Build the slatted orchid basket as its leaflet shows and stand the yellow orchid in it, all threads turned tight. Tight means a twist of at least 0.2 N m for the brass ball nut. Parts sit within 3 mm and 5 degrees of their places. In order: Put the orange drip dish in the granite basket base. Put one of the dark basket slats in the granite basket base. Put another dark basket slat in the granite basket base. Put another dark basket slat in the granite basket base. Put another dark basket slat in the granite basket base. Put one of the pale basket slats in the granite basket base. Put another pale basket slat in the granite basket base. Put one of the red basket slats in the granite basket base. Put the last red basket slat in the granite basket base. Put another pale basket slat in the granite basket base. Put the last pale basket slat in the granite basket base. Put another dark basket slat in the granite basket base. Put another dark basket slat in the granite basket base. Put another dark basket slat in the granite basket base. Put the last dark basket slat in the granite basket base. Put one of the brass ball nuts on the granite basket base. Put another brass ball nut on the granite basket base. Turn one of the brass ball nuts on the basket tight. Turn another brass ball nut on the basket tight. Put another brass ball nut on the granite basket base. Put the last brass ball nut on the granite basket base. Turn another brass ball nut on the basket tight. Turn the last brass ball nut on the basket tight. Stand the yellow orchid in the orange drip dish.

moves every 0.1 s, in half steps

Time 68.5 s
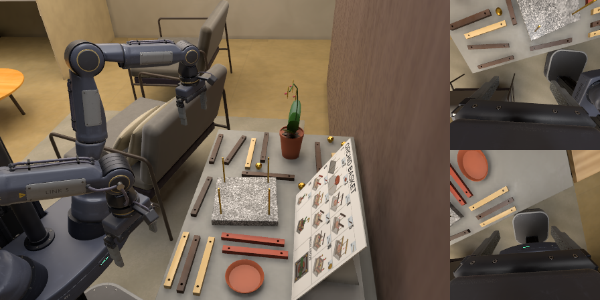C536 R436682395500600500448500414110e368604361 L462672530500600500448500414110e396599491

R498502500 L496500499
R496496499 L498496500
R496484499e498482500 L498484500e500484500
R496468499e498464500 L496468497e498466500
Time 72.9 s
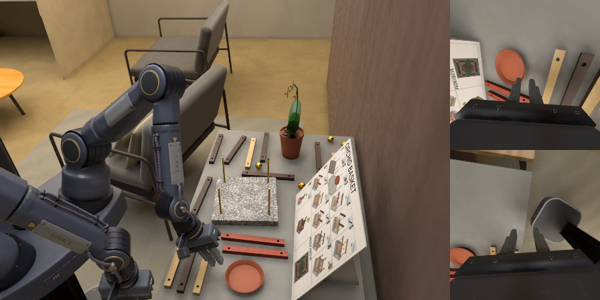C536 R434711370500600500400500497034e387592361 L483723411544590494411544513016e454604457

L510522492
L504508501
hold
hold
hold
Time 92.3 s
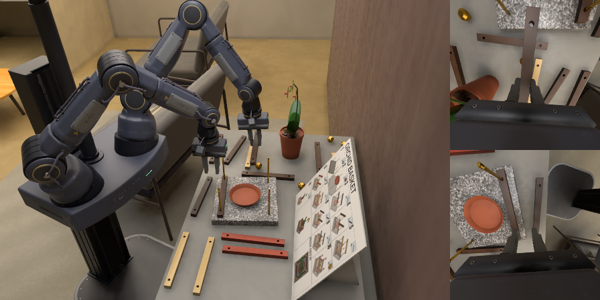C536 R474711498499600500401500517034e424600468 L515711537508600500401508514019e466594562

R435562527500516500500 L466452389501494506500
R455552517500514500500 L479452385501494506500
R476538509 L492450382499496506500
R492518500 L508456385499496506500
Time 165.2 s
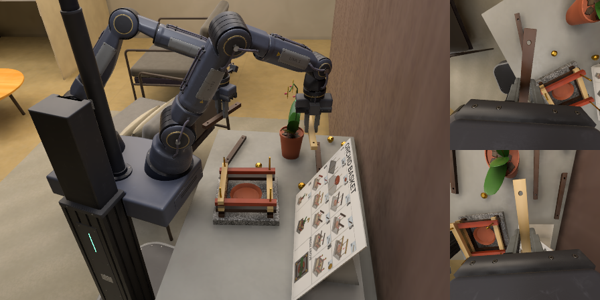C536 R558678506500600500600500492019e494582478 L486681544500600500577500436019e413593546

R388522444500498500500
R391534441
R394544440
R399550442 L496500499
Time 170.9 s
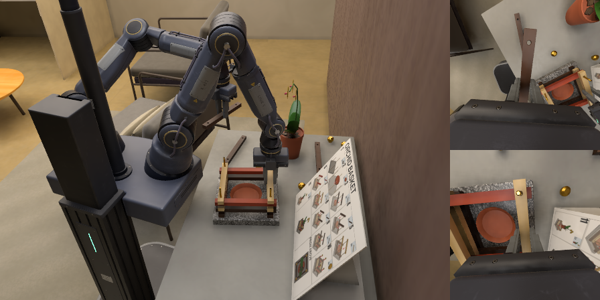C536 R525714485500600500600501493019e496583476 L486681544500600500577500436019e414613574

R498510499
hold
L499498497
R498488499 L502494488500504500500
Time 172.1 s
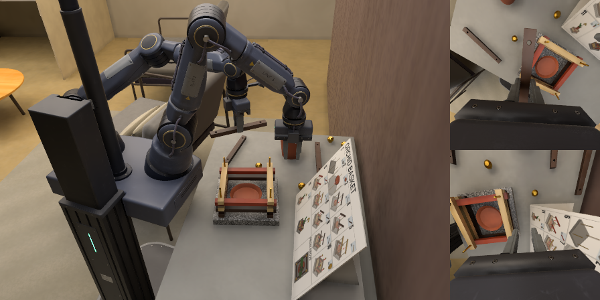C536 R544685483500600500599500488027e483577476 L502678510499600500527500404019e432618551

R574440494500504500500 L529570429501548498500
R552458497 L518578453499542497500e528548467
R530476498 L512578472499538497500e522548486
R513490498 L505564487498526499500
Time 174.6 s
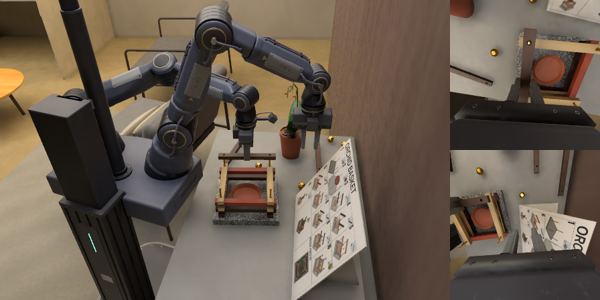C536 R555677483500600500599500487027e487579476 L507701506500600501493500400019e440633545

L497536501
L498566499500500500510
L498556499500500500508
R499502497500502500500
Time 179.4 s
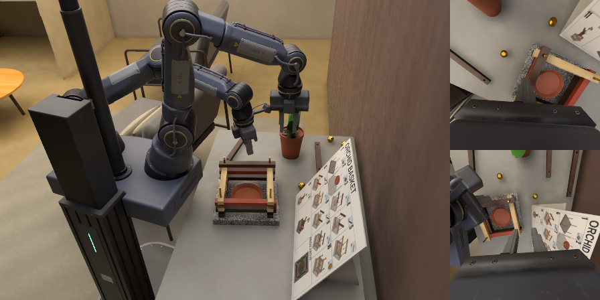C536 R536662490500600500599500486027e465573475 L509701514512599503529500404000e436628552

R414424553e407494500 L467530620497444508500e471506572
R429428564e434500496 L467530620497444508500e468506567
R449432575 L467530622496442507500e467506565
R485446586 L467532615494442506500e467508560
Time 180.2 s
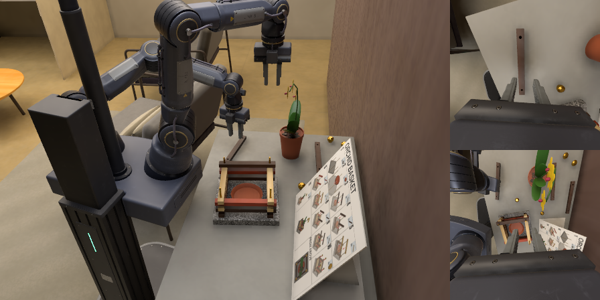C536 R531639523500600499599500486027e470574475 L497716561501600501589500455034e424634578

R599494576 L493532519497488501500
R606494566502500501500 L497518503500496500500
R606496554501500503500
R602512541501498504500
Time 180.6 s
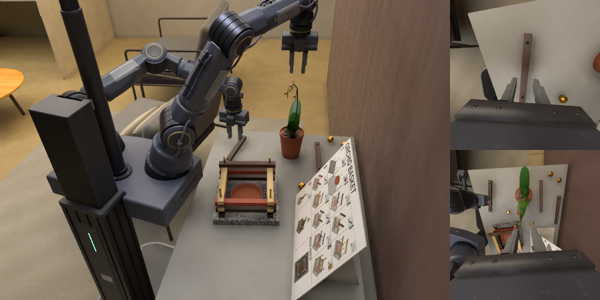C536 R554638538498600500599502486027e501586481 L496721563500600500592500460034e423637579

R591534531501498504500
R578566520502500505500
R564594511502500505500
R545614505501500504500
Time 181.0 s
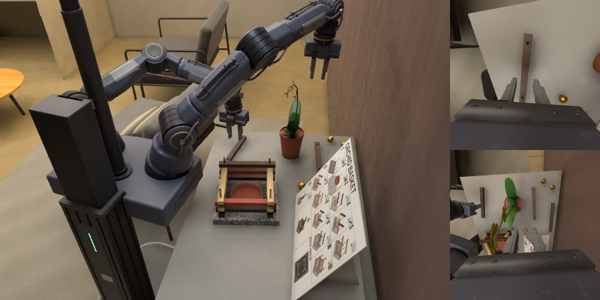C536 R571650543493600501599507487027e517600491 L496721563500600500592500460034e423637579

R531624502500500506500e544556507
R519628500502500507500e542556502
R513626500502500505500e535552502
R509628499501498504500e533554503
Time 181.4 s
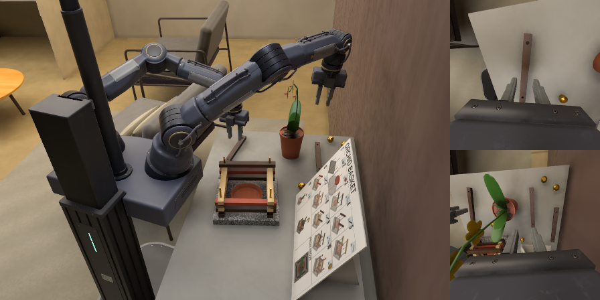C536 R577677544487599501598513487027e525611492 L496721563500600500592500460034e423637579

R504626499501498504500e532558505
R503630499502500507500
R500624500502500507500
R499612497502500505500
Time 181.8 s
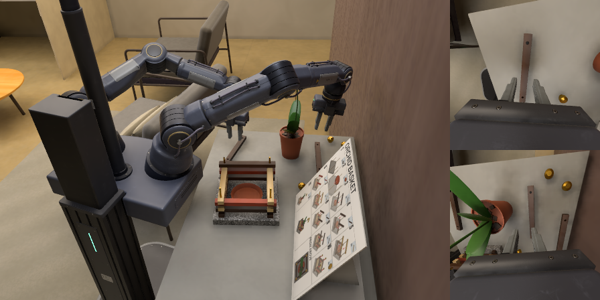C536 R578704544482598502598518488027e532625493 L496721563500600500592500460034e423637579

R499598497501500503500
R498566499 L496502499
R497540501500500500500
R498518499
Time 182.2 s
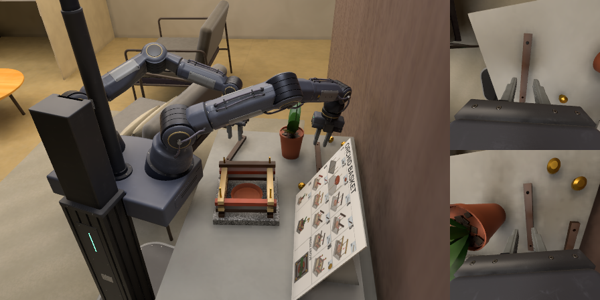C536 R578720544480598502597520488027e535633495 L496721563500600500592500460034e423636579

hold
hold
R496498499
hold
hold
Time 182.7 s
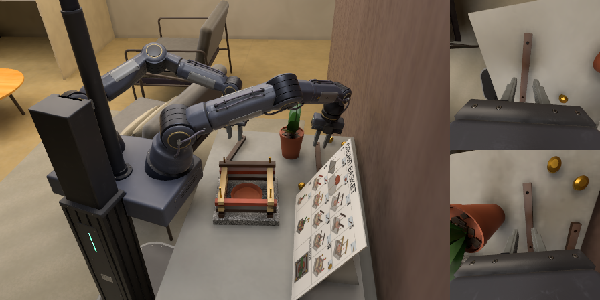C536 R578720544480598502597520488027e535634495 L496721563500600500592500460034e423637579

hold
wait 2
R498512499500502500500 L498514499
R499524497 L498530499
R499536497502502501500 L496552499
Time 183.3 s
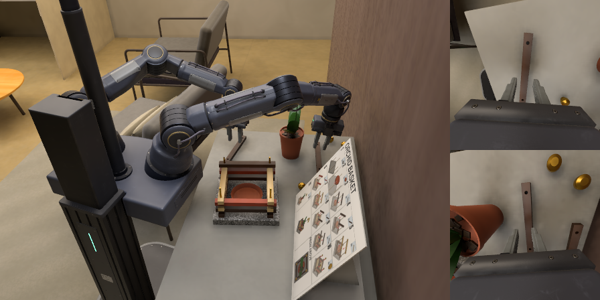C536 R578724544480598502597520487027e535635495 L496725563500600500592500460034e424638579

R499540497502502501500 L496566499
R498542499 L498558499e508540501
R498540499 L498538499501500498466e506530502
R498534499 L496520499e502512501
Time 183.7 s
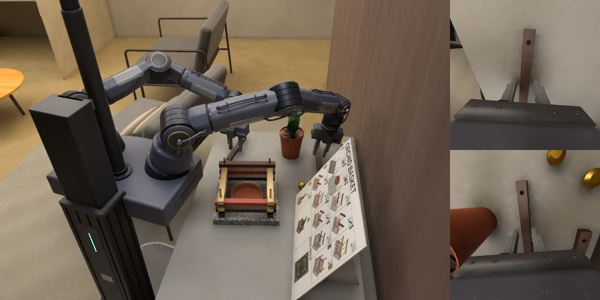C536 R579732544480598503597520486027e536641496 L496735563500600500592500460034e425645579

R498528499500500500473 L496508499e500502500
R498518499 Le503498497
R496510499
hold
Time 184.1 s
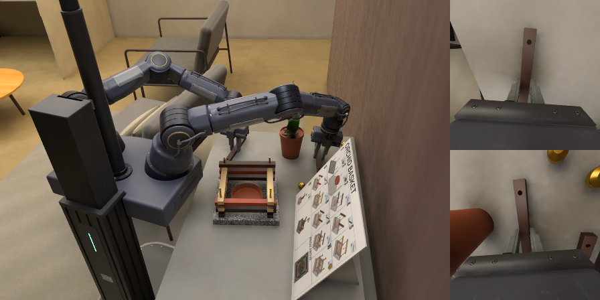C536 R579735544480598503597520486020e536644497 L496736563500600500592500460019e426645578

hold
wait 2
R496494499
R497478497 L498496499
R494456494 L498492499
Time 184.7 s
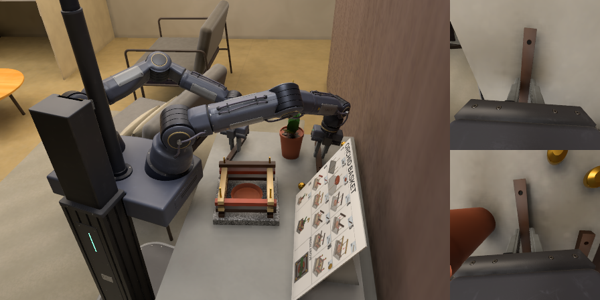C536 R578732544480598503597521486019e536642496 L496735563500600500592500460019e425645578

R491432484501502498500e493450470 L498488499
R477424462501514498500 L496486499
R465424437499526496500 L497482497
R452434418499534496500 L497478497
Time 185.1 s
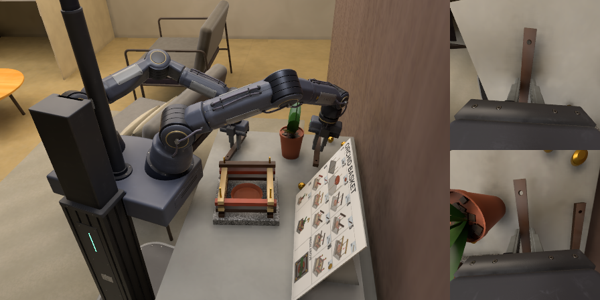C536 R573717534483598505595518474019e533626485 L496732563501600500592500460019e425643579

R446442412498540495500 L498474499
R438448409498542495500 L497474501
R433450411498542495500 L497474501
R425450417495542496500 L498476499
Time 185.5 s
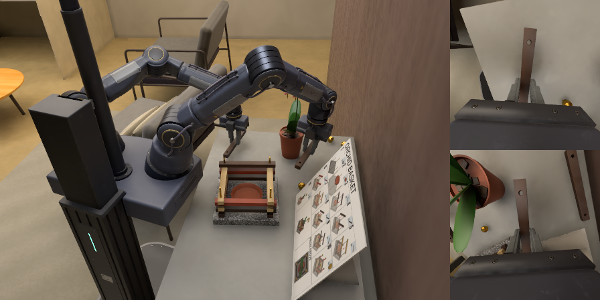C536 R560705515490599508583513446019e519604472 L496726563501600500592500460019e424640579

R417448427495542496500 L498480499
R410444442495542496500 L498484499
R404440454495542496500 L498488499
R400436470495542496500 L498492499
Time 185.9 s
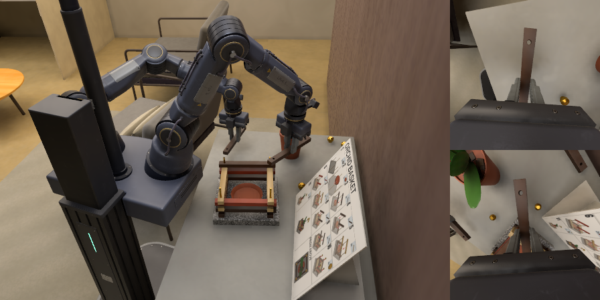C536 R541693504496600506562507422019e496584471 L496723563500600500592500460019e424637579

R404434484494540498500 L498496499
R413438493494536498500
R427446498496530499500
R449460499498518499500e419482531
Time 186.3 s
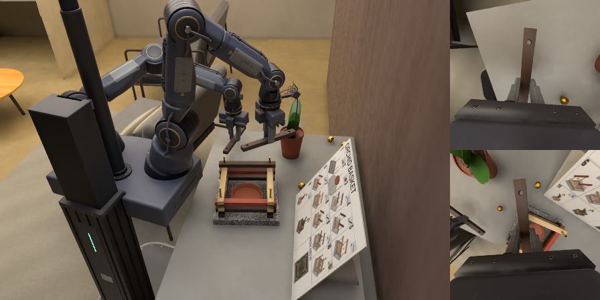C536 R524680502500600503541503409019e470573479 L496722563500600500592500460019e424637578

R470476500499508502500e452492522
R485490501
hold
hold
hold
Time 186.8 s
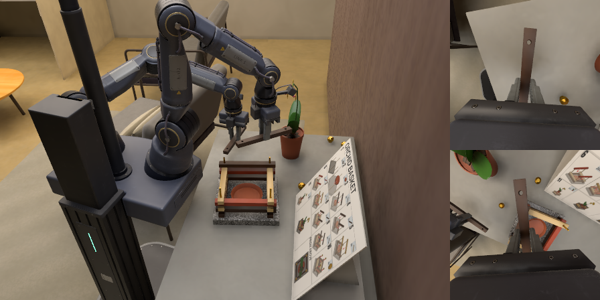C536 R522678502498600503539504408019e464572482 L496722563500600500592500460019e424637578

B501501496
B502503483
B504506465
B506508450
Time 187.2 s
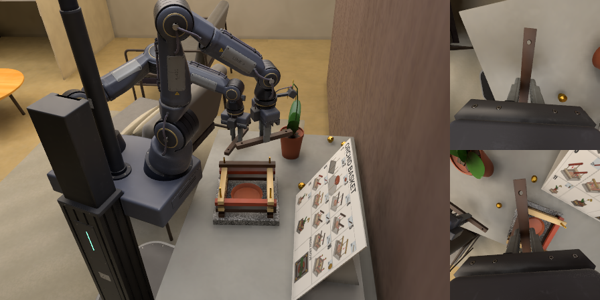C536 R521678498499600503535503406019e462572480 L499722560501600500589500455019e427637579

B508510440
L498500500 B508511437
B508510439
B506508450
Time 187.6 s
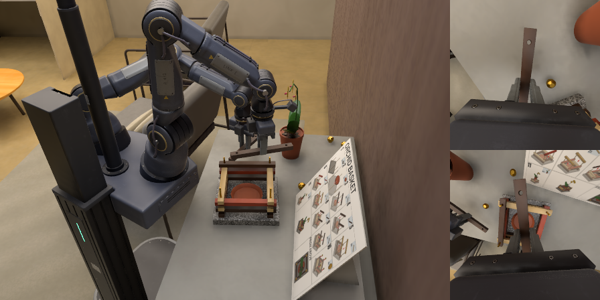C536 R518678481499600504517504402019e456572474 L506722546501600500580500440019e440637577

B504506465
B502503483
hold
hold
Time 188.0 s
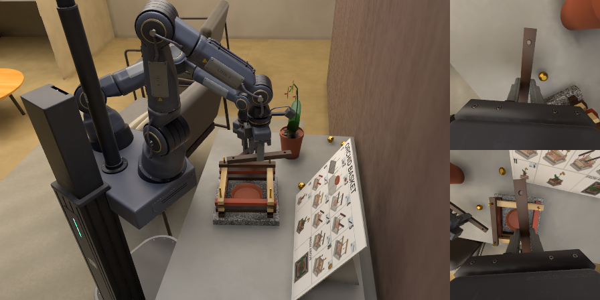C536 R516678475500600504511504401019e454572472 L509722541501600500576500435019e444637576

hold
hold
R490510498500502500500
R482522495498506500500
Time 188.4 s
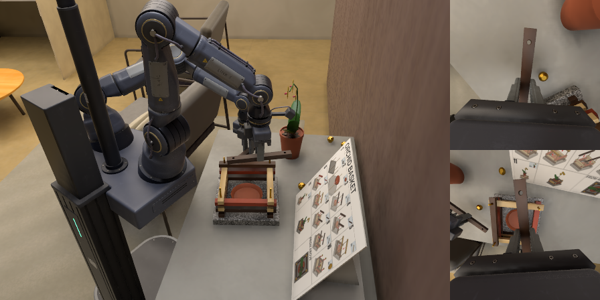C536 R515679475499600503511504401019e454572472 L509722541501600500576500435019e444637576

R470540491498510500500
R459556486498516498500
R453566484496518498500
R457564484496518500500
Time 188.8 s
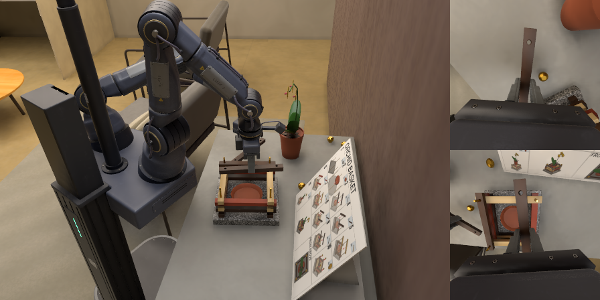C536 R508690473500600502500502400019e457572471 L509722541501600500576500435019e444637576

R468550489498514500500
R482532495498508500500
R492516500
hold
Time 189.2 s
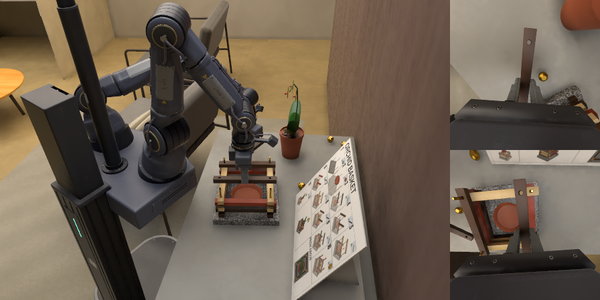C536 R504697471500600500493500400019e461574468 L509722541501600500576500435019e444637576

hold
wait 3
R496502498
hold
hold
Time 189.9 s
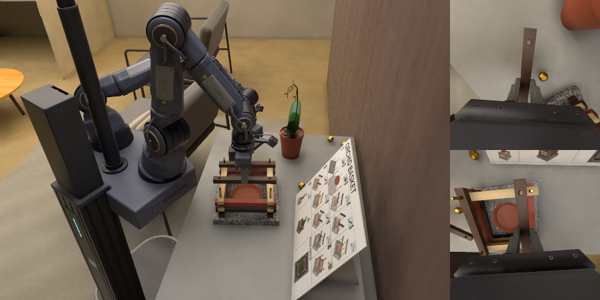C536 R504697471500600500493500400019e461574468 L509722541501600500576500435019e444637576

hold
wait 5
R499502486
R499504474
R499504474
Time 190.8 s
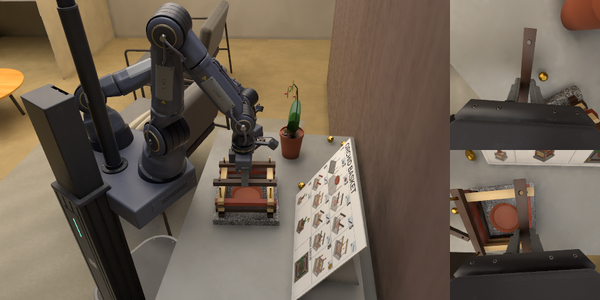C536 R504698468500600500493500400019e462574468 L509722541501600500576500435019e444637576

R499506482500500502500
R498508490
R498510496
R498512500
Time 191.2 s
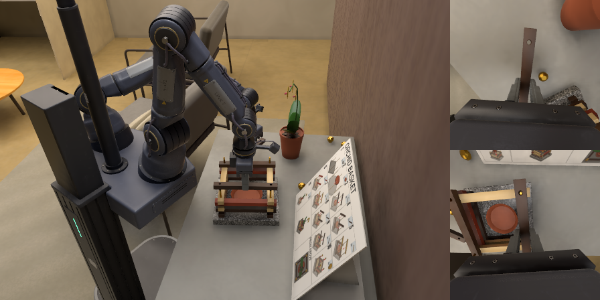C536 R504699466499600500493500400019e464574466 L509722541501600500576500435019e444637576

R498514502
hold
hold
hold
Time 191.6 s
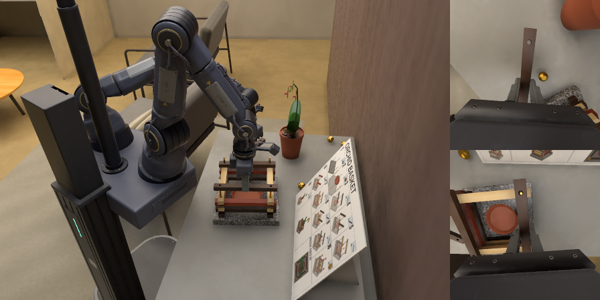C536 R504701466499600500493500400019e465575464 L509722541501600500576500435019e444637576

R496538498
R496568498498500500510
R498558500500500500507
hold
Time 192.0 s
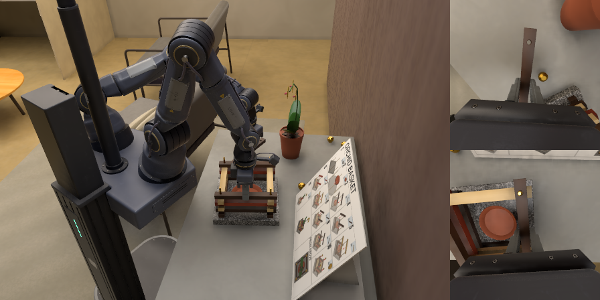C536 R504710466499600500493500400023e475580456 L509722541501600500576500435019e444637576

R498504500
hold
hold
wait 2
R496500500
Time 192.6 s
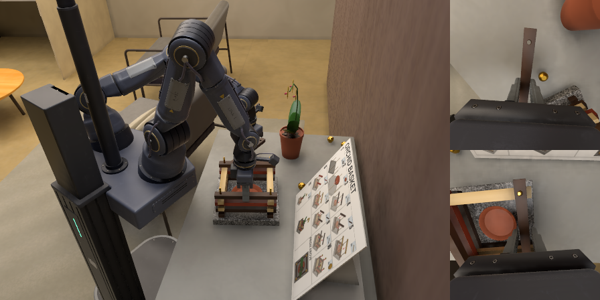C536 R504710466499600500493500400027e475580455 L509722541501600500576500435019e444637576

R496488502
R498474502
R502456502498498500500
R510446510498492500500
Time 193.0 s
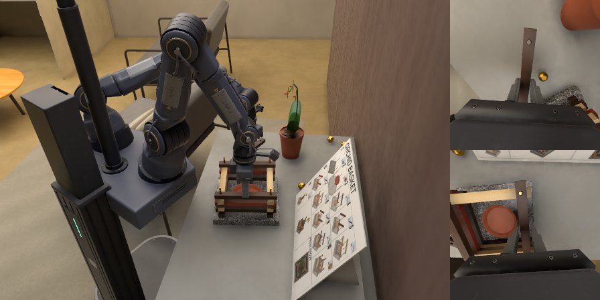C536 R504706466499600499493499400027e469577461 L509722541501600500576500435019e444637576

R529454529498484500500
R550470546496474500500
R574492561492464500500
R589506572492458498500e587548435
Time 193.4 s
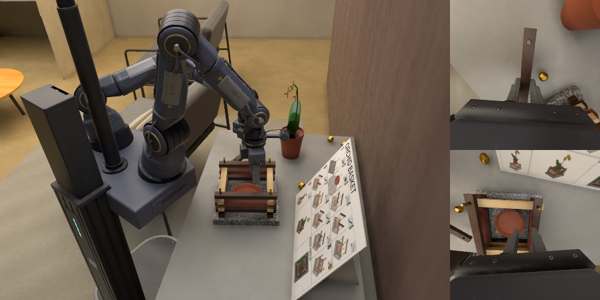C536 R514697475499600495512495401027e470577460 L509722541501600500576500435019e444637576

R601512576492454496500
R605512572492456496500
R609510568490454496500
R612508560490454494500
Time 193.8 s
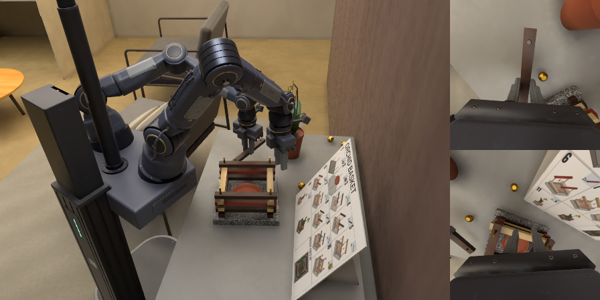C536 R534699488503599490540490409027e494592452 L509722541501600500576500435019e444637576

R614506555492454494500e584568513
R616508549494456494500e577570519
R618510545494456492500e569568527
R620514543494454490500e563568534
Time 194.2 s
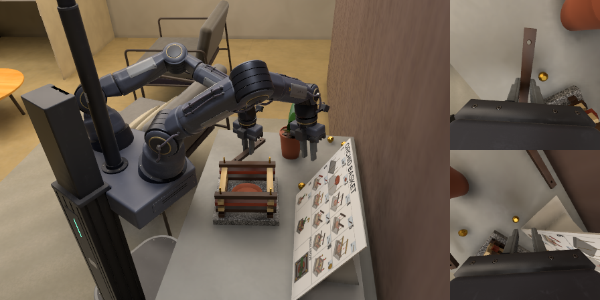C536 R563701501512598487570482431027e511607456 L509722541501600500576500435019e444637576

R620520541494454490500e558572540
R620528541494454490500e554578544
R617538539494454490500
R609550534496454490500
